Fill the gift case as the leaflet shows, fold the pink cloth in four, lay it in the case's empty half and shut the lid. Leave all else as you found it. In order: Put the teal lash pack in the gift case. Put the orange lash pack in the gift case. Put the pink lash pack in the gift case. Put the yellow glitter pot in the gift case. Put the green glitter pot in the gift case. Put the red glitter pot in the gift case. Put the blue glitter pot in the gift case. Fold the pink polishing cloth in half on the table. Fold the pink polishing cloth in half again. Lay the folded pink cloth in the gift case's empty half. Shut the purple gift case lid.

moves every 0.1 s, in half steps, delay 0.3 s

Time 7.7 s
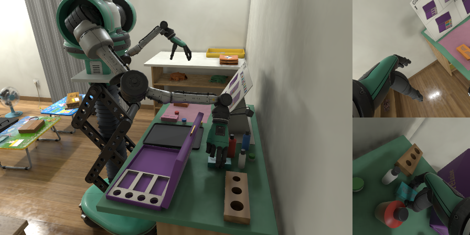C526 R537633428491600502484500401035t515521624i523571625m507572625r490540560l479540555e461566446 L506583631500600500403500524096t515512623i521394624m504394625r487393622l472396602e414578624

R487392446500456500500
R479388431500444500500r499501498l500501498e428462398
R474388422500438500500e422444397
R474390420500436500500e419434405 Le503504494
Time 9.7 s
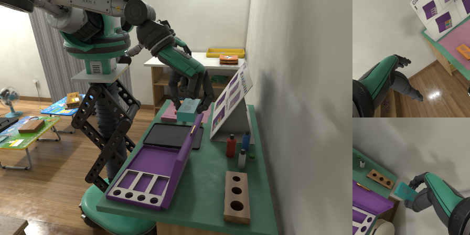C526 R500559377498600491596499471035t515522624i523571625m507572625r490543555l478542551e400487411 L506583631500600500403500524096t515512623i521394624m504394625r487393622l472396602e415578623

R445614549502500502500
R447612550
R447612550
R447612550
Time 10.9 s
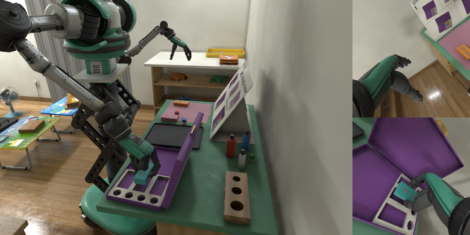C526 R470626403497600492596500471035t515522624i523571625m507572625r490543555l478542551e394513407 L506583631500600500403500524096t515512623i521394624m504394625r487393622l472396602e415578623

R500500500
R500500500
hold
hold
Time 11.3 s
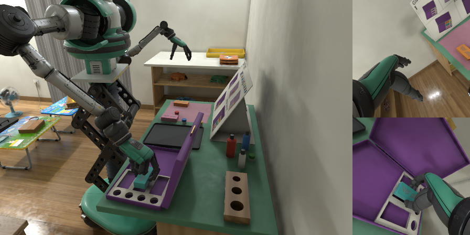C526 R470628403497600492596500471035t515522624i523571625m507572625r490543555l478542551e394514406 L506583631500600500403500524096t515512623i521394624m504394625r487393622l472396602e415578623

R500500500
R498504498500502500500
R494506497
R494508497500502500500
R498508498
R500506500
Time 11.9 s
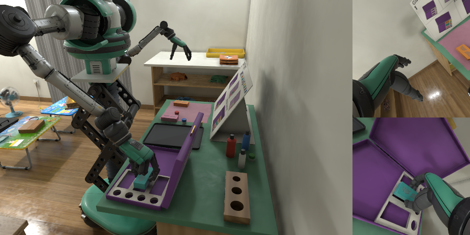C526 R469629403497600492596500471035t515522624i523571625m507572625r490543555l478542551e394514406 L506583631500600500403500524096t515512623i521394624m504394625r487393622l472396602e415578623

R500504500
hold
R500502500
R500504500e510498497
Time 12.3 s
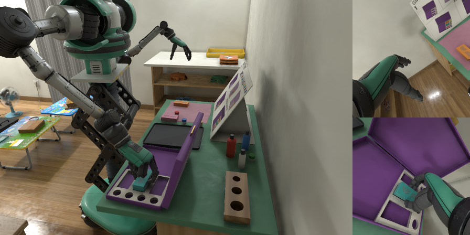C526 R469630403497600492595500470035t515522624i523571625m507572625r490543555l478542551e395515406 L506583631500600500403500524096t515512623i521394624m504394625r487393622l472396602e415578623

R500508500e513498496
R500508500e510502497
R500508500e510502497
R500500500i500493499m499491497
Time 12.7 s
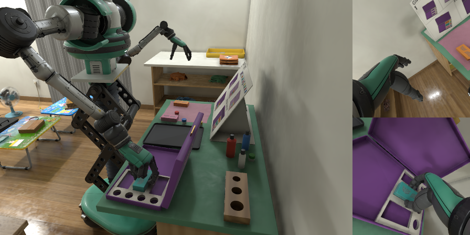C526 R469631403497600492595500470035t515522624i523571625m507572625r490543555l478542551e397515406 L506583631500600500403500524096t515512623i521394624m504394625r487393622l472396602e415578623

hold
hold
hold
hold
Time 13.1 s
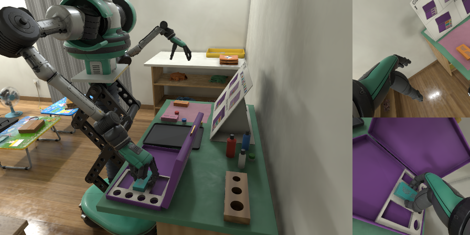C526 R469631403497600492595500470035t515521624i524571625m506571625r490543555l478542551e397515406 L506583631500600500403500524096t515512623i521394624m504394625r487393622l472396602e415578623

hold
R500500500500498500500t502516497i499494499m500492498
Rt501507499i500497499m500497499
Rt500499500i501500500m500501500
Ri500501500
